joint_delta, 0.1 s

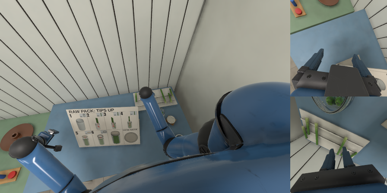R joints -3 6 112 -18 -97 -21, 531 -256 135, 35 -28 -90, -25 89 -38, 26. L joints 24 1 127 0 -98 19, 472 390 188, 45 20 -87, 64 -75 16, 94. Torso joints 753. Base. Camera 98 -30 830, 54 -24 -80, -41 -91 0

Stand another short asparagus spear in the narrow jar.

R535550409632511628500 B500500500
